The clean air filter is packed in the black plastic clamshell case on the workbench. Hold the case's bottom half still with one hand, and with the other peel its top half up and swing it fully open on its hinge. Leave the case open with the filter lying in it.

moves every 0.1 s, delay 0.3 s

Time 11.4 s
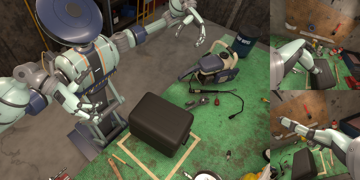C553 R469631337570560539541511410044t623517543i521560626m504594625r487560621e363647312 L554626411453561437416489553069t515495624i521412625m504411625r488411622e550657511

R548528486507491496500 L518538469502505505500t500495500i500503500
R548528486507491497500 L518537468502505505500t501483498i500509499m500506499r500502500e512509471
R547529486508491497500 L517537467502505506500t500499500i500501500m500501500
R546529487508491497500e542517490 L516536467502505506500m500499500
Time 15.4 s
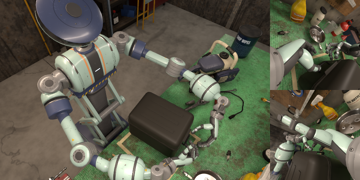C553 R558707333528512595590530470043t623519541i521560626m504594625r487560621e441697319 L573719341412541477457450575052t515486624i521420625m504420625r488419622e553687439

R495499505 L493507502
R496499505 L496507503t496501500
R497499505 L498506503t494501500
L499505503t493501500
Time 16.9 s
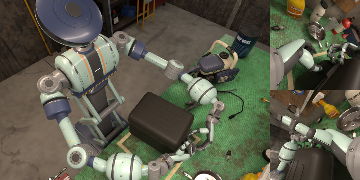C553 R556707337528512595591530470043t623519541i521560626m504594625r487560621e438699317 L570724339411539477458449575053t519488625i521420625m504420625r488419622e551691438

Rr499499499 Lt482495498
R499497502r499499498
R499495502r499499498 Lt482495498
R499494502 Lt482495497
R499495502499500500500r500498499 Lt481494497
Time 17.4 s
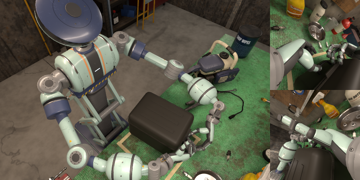C553 R556707337528512595591530470043t623519541i521560626m504594625r488560622e438699317 L569724339411539477458449575053t518488624i521420625m504420625r488419622e551691437

R499495502499500499500r501498501
R499494502499500498500
R498493503498500498500r502498502 Lt481494497
R498491503498500498500r502499501
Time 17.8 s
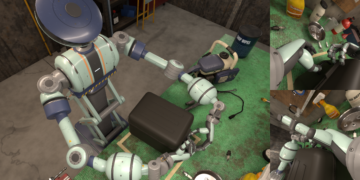C553 R556705337528512595591530470043t623519541i521560626m504594625r487560620e438698317 L569724339411539477458449575053t517487624i521420625m504420625r488419622e551691437

R499488503498500497500r502498500 Lt480494497
R499485504498500496500r501496498
R498484504497500495500r500497497 Lt481493497
R497484503496500495500r498499498 Lt481493497
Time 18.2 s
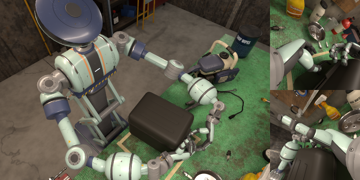C553 R555704337528514595591527470043t623519541i521560626m504594625r488561623e437698316 L569724339411539477458449575053t516488624i521420625m504420625r488419622e551691437

R497485503496500495500r498500498
R497487502497500496500r497500498 Lt480493497
R498491502498501497500r498500499
R499495502r500500501
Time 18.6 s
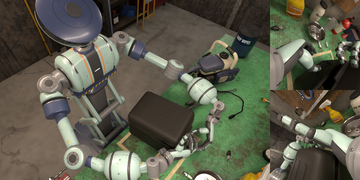C553 R555698338528515595593520469043t623519541i521560626m504594625r488559621e436696315 L569723339411539477458449575052t516487624i521420625m504420625r488419622e551691437

Rr503499502 Lt481494497
R500499501r504497502
Rr504497501
R499495503499499499500r503498501
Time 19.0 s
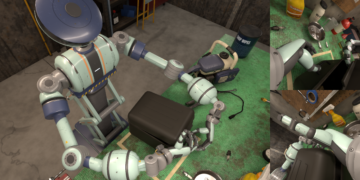C553 R554694338530517594594514468043t623519541i521560626m504594625r485560620e435696314 L569723339411539477458449575052t515486625i521420625m504420625r488419622e551691437

R496489505497499497500r501499500 Lt482494497
R494480506495498494500r498501498
R491472507494498491500r496505499
R489466509492497489500r495506499 Lt483494497
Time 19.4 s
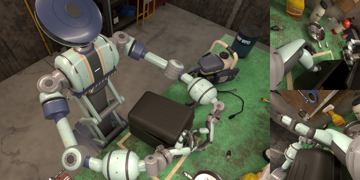C553 R554694338529517594594514468043t623519541i521560626m504594625r490559623e435696314 L569723339411539477458449575052t515487625i521420625m504420625r488419622e551691437

R486462510490497488500r496504498
R483460512489496487500r498500498
R481460513489496487500r501495499
R479463515489497487500r504493501 Lt484494497
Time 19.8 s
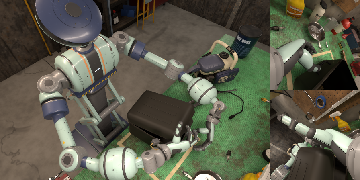C553 R550683341529522593596500471043t623519541i521560626m504594625r486563622e432693313 L569723339411539477458449575052t515487624i521420625m504420625r488419622e551691437

R477464517489497487500r504493501e496491496
R475466518489497488500r504493501e495491496
R473468520489497488500r503494500e494492496
R472471521488497487500 Lt484495498
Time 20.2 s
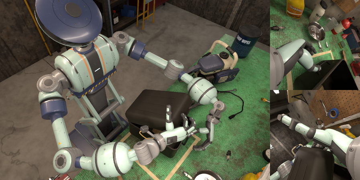C553 R543668346529531591595477477043t623519541i521560626m504594625r486561621e428689310 L569723339411539477458449575052t515487624i521420625m504420625r488419622e551691437

R471474521488497488500r500501499
R469475522488497488500r497507499 Lt484495498
R468477523488497488500r496507499
R467480524488498488500r496507499
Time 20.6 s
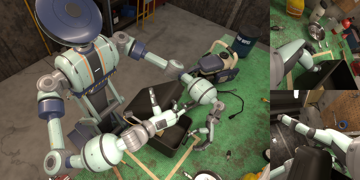C553 R532655353532540586589457487043t623519541i521560626m504594625r490555622e422685306 L569723339411539477458449575052t516487624i521420625m504420625r488419622e551691437

R466483525488498488500r496505500
R465486526488498488500r499501501e487495497 Lt485495498
R464488527488499489500r502497501
R464491527487499489500r503496500
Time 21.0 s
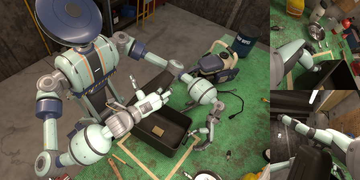C553 R518646362537549579580441499043t623519541i521560626m504594625r486562621e415681304 L569723339411539477458449575052t516487624i521420625m504420625r488419622e551691437

R463494527487499488500r502497500
R465497526488499489500
R467500525489499490500
R471502523490500491500
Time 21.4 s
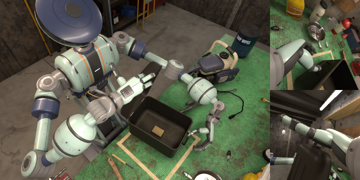C553 R503641372545555570569429512043t623519541i521560626m504594625r487562622e406676302 L569724339411539477458449575052t516487624i521420625m504420625r488419622e551691437

R476502520491500492500i499500500
R482502516493500494500e492500500
R488502512496500496500i499500499
R493502508498500498500 Lt485496498
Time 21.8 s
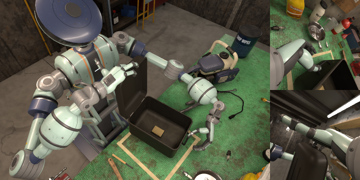C553 R490641381554559561557422525043t623519541i521560626m504594625r487561622e397674301 L569724339411539477458449575052t516487624i521420625m504420625r488419622e551691437

hold
Ri501500500
Ri501500501
hold
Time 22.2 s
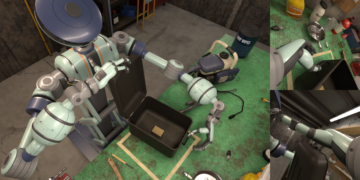C553 R483642385558559556552420530043t623519541i520559625m504594625r487561622e392672301 L569723339411539477458449575052t516486624i521420625m504420625r488419622e551691437

hold
hold
R502500504
hold
hold
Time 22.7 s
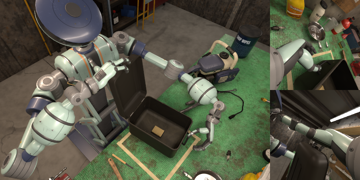C553 R483642385558559556552420531043t623519541i521559626m504594625r487561622e392672301 L569724339411539477458449575052t516487624i521420625m504420625r488419622e551691437

hold
R499495502500500501500 L498503507
R498490501501500502500 L499499507
R497484499502500503500 L502491508
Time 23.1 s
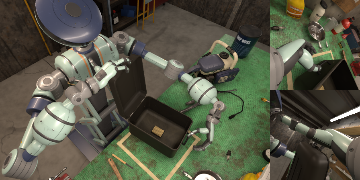C553 R484642385558559557552420531043t623519541i521559626m504594625r487561622e393672301 L569724339411539477458449575052t516487624i521420625m504420625r488419622e551691437

R496479495502500504500 L506483510
R495476486503500505500 L510474515499499499500t490500499
R493476477504500507500 L511468519t496503500e501478493
R493480468505500508500 L512461523499500499500t509504501
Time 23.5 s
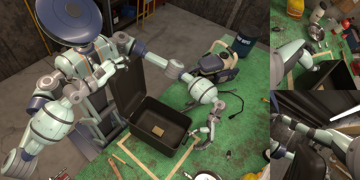C553 R483638384556560558554421529043t623519541i521559626m504594625r487561622e393670301 L570721340411540477458449575047t509482624i521420625m504420625r488419622e551690438

R495485460506500508500 L513458526t512503501
R500492456506500508500e516526500 L512457530t510502501
R503498456506500508500e525530501 L512459533
R506502461505500507500e527527502 L511463532
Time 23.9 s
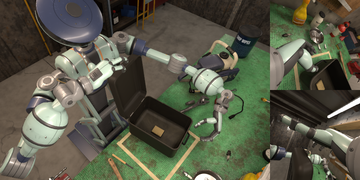C553 R481629373549562561562426525043t623519541i521559626m504594625r487561622e391669301 L577708347412541477457450575050t508485624i521420625m504420625r488419622e555683442

R506504466504500506500e520519502 L508468529
R504504474503500505500e513511501 L504475523
R502503482502500504500e511506501 L502480518
R501501491 L499489511
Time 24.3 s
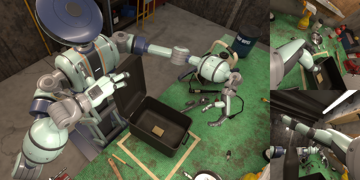C553 R482628355543561567570431519043t623519541i521559626m504594625r487561622e396678302 L584692359412541476457450575052t515486624i521420625m504420625r488419622e558675450

hold
R499500501500501500500
L496501502
hold
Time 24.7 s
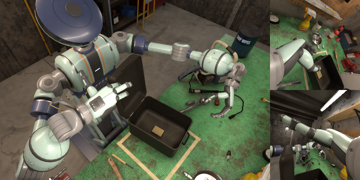C553 R483630348539561568573434517043t623519541i521559626m504594625r487561622e398681302 L586685364412541477457450575052t515486624i521420625m504420625r488419622e559671453

hold
hold
R498498501
L497501502
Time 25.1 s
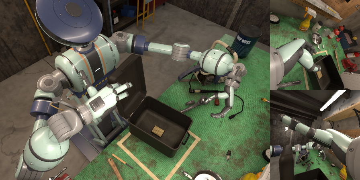C553 R483630348540561568573434517043t623519541i521559626m504594625r487561622e398681302 L586685364412541477457450575052t515486624i521420625m504420625r488419622e559671453

R497498501
hold
hold
hold
hold
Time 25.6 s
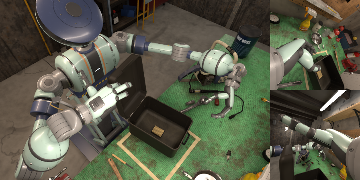C553 R483629348540561568573434517043t623519541i521559626m504594625r487561622e397681302 L586686364412541477457450575052t515486624i521420625m504420625r488419622e559671452

hold
hold
hold
hold
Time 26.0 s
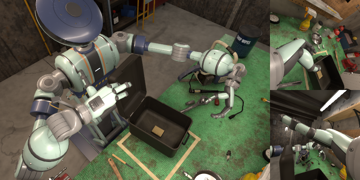C553 R483629348540561568573434517043t623519541i521559626m504594625r487561622e397681302 L586686364412541477457450575052t515486624i521420625m504420625r488419622e559671452

hold
hold
hold
hold
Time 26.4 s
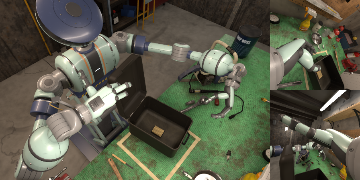C553 R483629348540561568573434517043t623519541i521559626m504594625r487561622e397681302 L586686364412541477457450575052t515486624i521420625m504420625r488419622e559671452

done
